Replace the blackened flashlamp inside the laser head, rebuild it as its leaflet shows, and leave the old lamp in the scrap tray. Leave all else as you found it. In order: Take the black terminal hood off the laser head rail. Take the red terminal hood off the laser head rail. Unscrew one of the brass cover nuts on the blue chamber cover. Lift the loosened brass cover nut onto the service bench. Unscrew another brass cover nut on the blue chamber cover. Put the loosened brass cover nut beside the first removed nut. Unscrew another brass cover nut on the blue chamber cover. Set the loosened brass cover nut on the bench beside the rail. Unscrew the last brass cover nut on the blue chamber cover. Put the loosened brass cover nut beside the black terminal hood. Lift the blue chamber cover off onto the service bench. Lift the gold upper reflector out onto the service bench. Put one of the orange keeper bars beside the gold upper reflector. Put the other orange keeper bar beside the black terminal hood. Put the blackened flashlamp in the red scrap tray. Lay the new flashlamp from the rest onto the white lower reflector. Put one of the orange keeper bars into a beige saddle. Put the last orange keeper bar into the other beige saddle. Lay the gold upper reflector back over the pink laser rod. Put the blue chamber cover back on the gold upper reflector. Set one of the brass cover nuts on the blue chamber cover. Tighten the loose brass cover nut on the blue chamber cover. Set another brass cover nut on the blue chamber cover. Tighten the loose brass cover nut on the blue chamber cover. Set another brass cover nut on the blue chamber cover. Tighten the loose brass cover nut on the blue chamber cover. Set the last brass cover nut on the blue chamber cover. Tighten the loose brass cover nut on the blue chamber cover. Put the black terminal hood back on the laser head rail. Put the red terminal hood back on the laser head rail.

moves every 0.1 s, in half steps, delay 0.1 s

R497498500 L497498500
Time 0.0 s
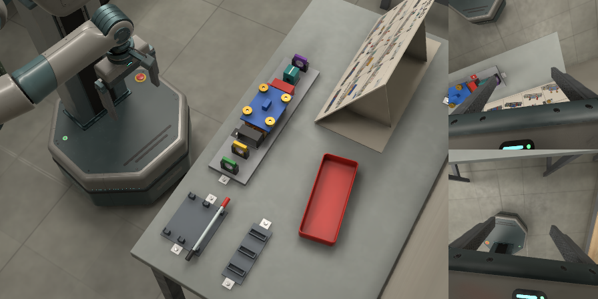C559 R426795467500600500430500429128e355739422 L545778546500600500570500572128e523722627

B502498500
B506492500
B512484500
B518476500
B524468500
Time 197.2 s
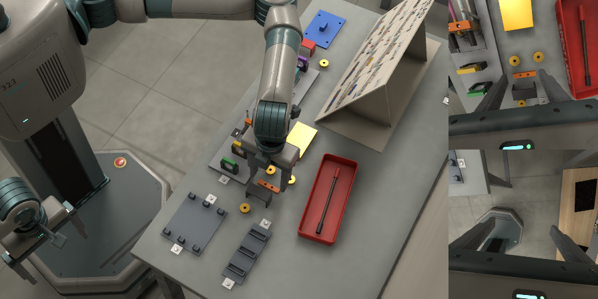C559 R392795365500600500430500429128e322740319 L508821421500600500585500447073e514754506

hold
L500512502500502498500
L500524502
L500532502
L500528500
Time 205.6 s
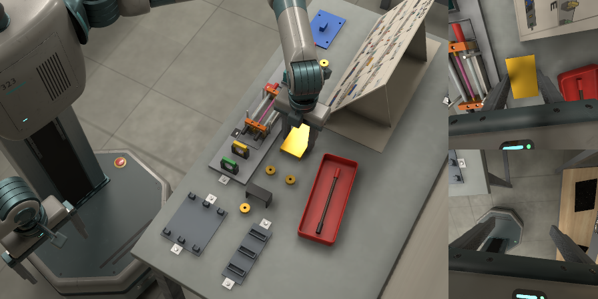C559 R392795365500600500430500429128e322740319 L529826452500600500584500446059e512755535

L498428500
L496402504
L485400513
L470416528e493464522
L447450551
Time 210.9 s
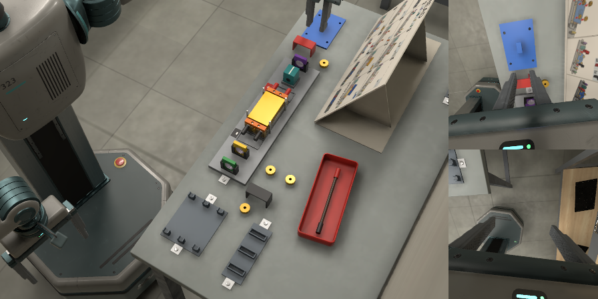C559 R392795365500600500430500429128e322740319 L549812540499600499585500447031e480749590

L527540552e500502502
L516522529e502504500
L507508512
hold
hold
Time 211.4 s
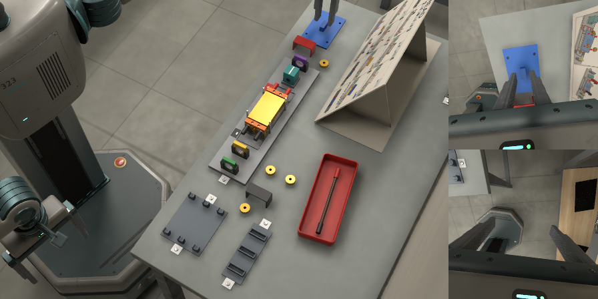C559 R392795365500600500430500429128e322740319 L554819549500600500585500447031e479749590

hold
hold
hold
L496496498
hold
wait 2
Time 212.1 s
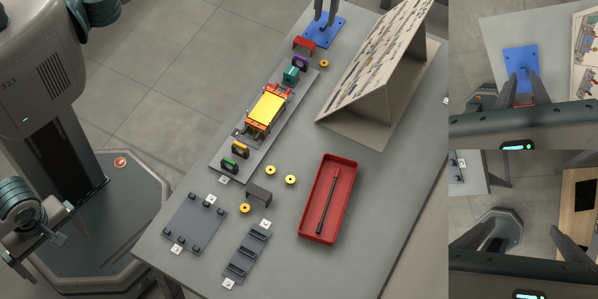C559 R392795365500600500430500429128e322740319 L554819548500600500585500447031e479749590

L498514500
L498530500
L498538500
L498534500
L498522500
hold
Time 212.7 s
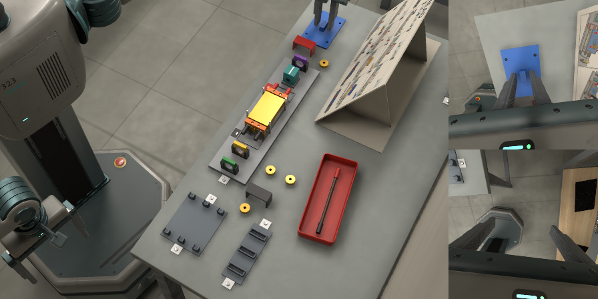C559 R392795365500600500430500429128e322740319 L554825549500600500585500447031e480750590

hold
hold
L496498500500500498476
hold
hold
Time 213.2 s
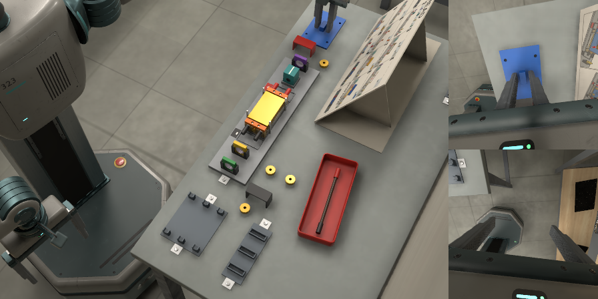C559 R392795365500600500430500429128e322740319 L554826548500600500585500447013e480750590

hold
L498494500
L498480500
L496458496
L487424483
L476400463
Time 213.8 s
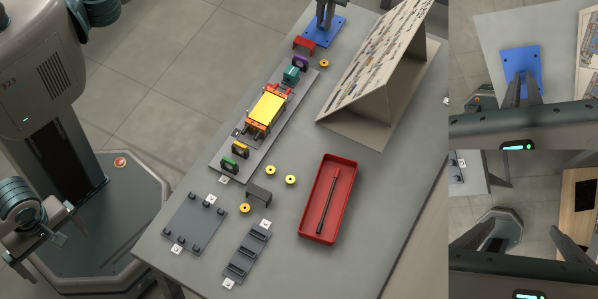C559 R392795365500600500430500429128e322740319 L554822548500600500585500447014e479749591

L458400434
L442420407
L433452388
L427476378
L424490374
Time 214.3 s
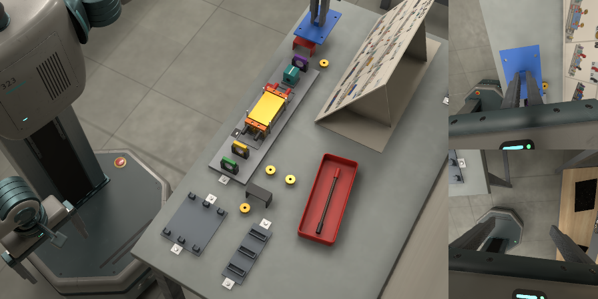C559 R392795365500600500430500429128e322740319 L545807533501600500585499447014e481748589

L422496372
L420498373
L420498371
L420496371
Re500502500 L422498372e558498428
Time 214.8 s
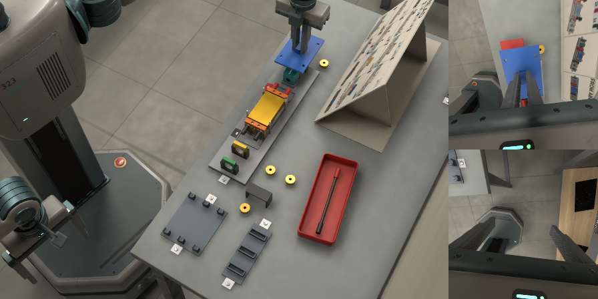C559 R392795365500600500430500429128e322740319 L530806507501600500585499447014e489749580

L422498372e557496420
L424496374e559492412
L425496378
L431496388
L445496413
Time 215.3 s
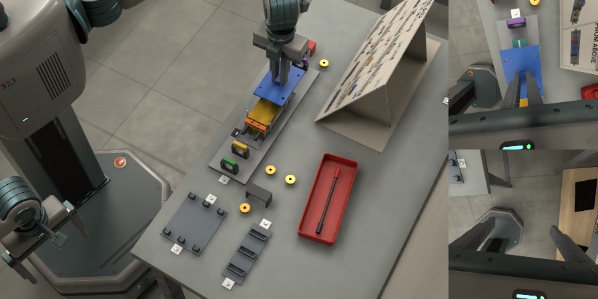C559 R392795365500600500430500429128e322740319 L515807482501600500585500447014e501748563

L460496440
L476496469
hold
hold
hold
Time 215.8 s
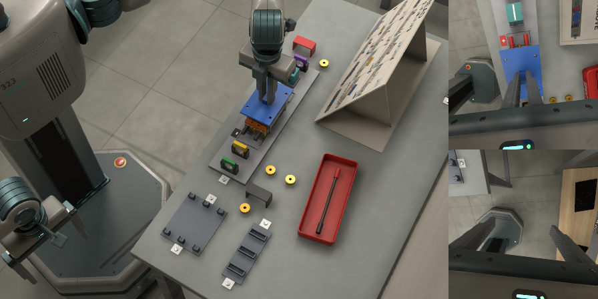C559 R392795365500600500430500429128e322740319 L509806472500600500585500447014e504748556

hold
hold
hold
L500498500
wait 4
L496506502
L494516502500502500500
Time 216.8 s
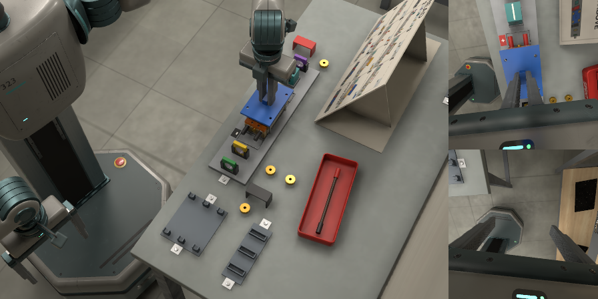C559 R392795365500600500430500429128e322740319 L509807471500600500585500447014e505749556

L496528502
L496532500
L498528500500500500500
L496520500
hold
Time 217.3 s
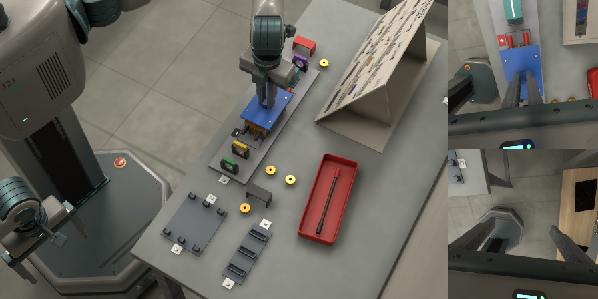C559 R392795365500600500430500429128e322740319 L509813472500600500585500447014e504750556

L498502500
hold
hold
L498496500
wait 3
L498498500500500500513
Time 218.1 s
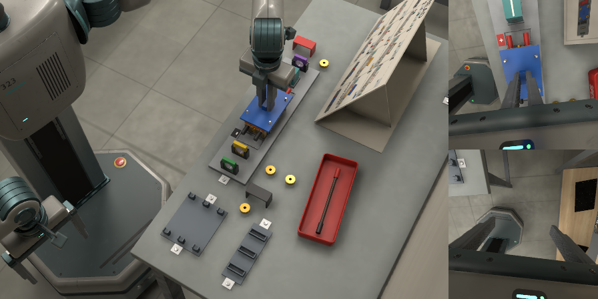C559 R392795365500600500430500429128e322740319 L509813472500600500584500446014e504751556

hold
hold
hold
L498494500
L498480502
L498468500
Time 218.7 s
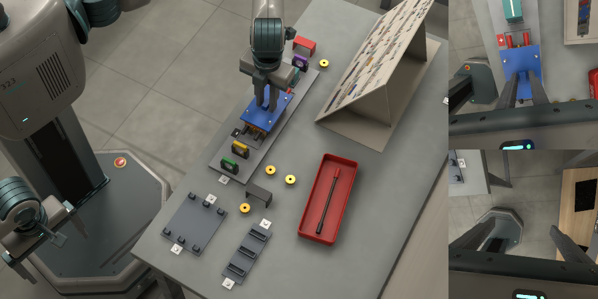C559 R392795365500600500430500429128e322740319 L509813472500600500584500446027e504750556

L498462496
L497466484
L498478460
L500488430
L500496398
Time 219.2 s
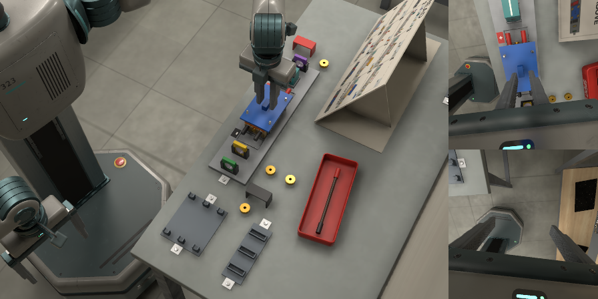C559 R392795365500600500430500429128e322740319 L509807466500600500585500447027e507749551

L499506378500500500511
L498524370
L498546374e527518376
L499564384e519522381
L498570400
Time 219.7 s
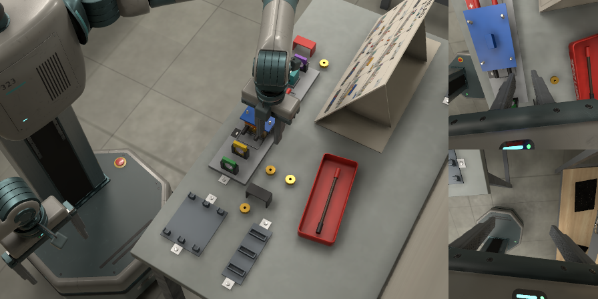C559 R392795365500600500430500429128e322740319 L509813441499600501585501447038e513751526

L499558424
L499540450
L501520476
hold
hold
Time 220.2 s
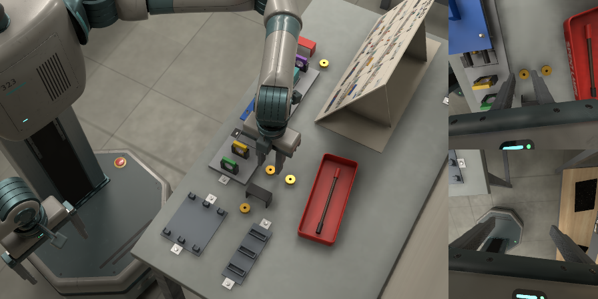C559 R392795365500600500430500429128e322740319 L509821431500600500585501447038e514755516

L498500500
hold
hold
hold
L498510502
L500522502
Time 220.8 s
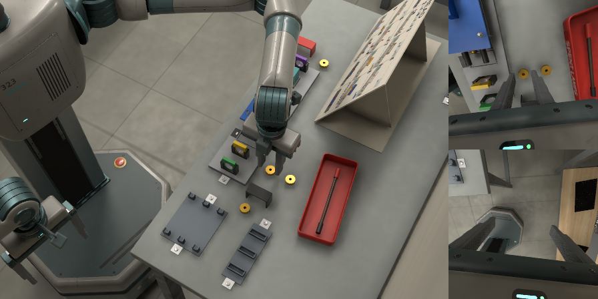C559 R392795365500600500430500429128e322740319 L509822431500600500585500447038e514755516

L500530502
L500528500
L498518500
L498508500500500498476
hold
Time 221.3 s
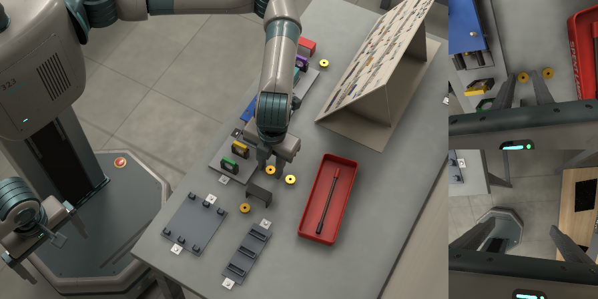C559 R392795365500600500430500429128e322740319 L509827431500600500585500447024e514758516

hold
L498498502500500500500
L498496502
L498482502500496500500
L498462506500488500500
L497428522500462500500
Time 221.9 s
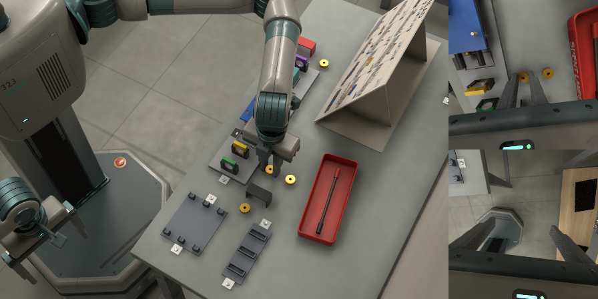C559 R392795365500600500430500429128e322740319 L509825431500600500586500448024e514757516

L497404544500430500500
L494396572500398500500e496454564
Re502500500 L494406597500378500500e491456587
L493434617500364502500e484470603
L494464629500356502500e475484618
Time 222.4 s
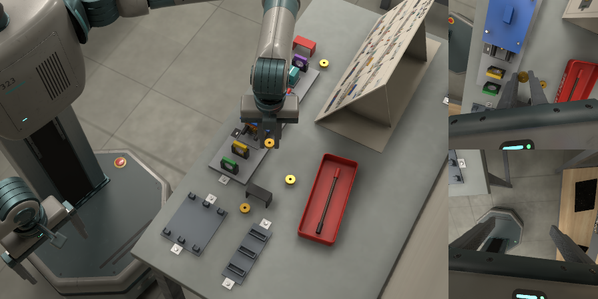C559 R392795365500600500430500429128e322740319 L509807445501600499599499512024e513749530

L494484633500352502500e469496622
L494494635500352502500e460498629
L492498635500352502500e453500625
L492498631500350502500e447500623
L491498617502350502500
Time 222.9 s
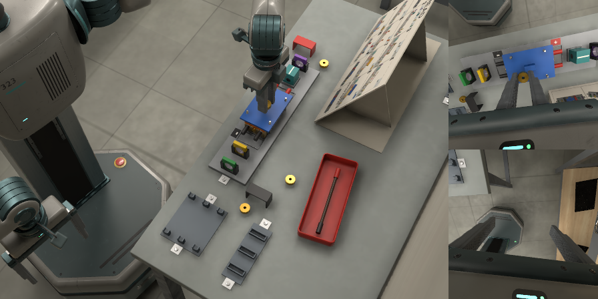C559 R392795365500600500430500429128e322740319 L508805472500600499539500592024e504748556

L494498595502350502500
L496498564502352502500
L496498536500352500500
L497500516500352500500
L496502506500356500500
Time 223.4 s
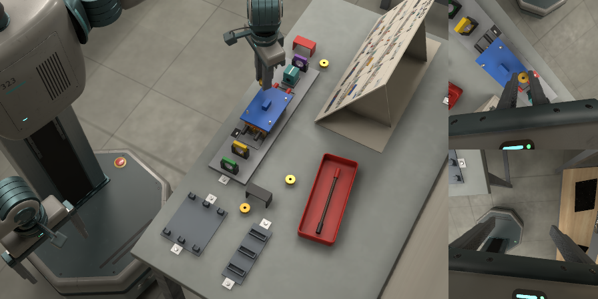C559 R392795365500600500430500429128e322740319 L507805485500600500440500580024e498749569

L496510502500376500500
L498514500500404500500
L498512500500442500500
L498506500500470500500
hold
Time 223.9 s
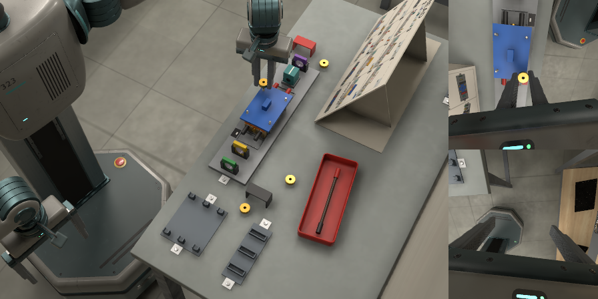C559 R392795365500600500430500429128e322740319 L507808485499600500404499529024e497749569

hold
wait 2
L498508500
L496518500500502498500
L496524500
L496520500
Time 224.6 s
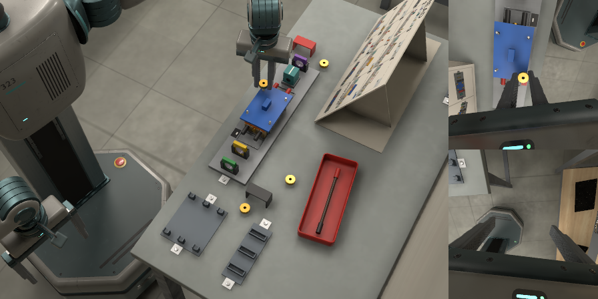C559 R392795365500600500430500429128e322740319 L507810485500600500404500528024e497750569

Re502504500 L498512500e500496500
hold
hold
hold
hold
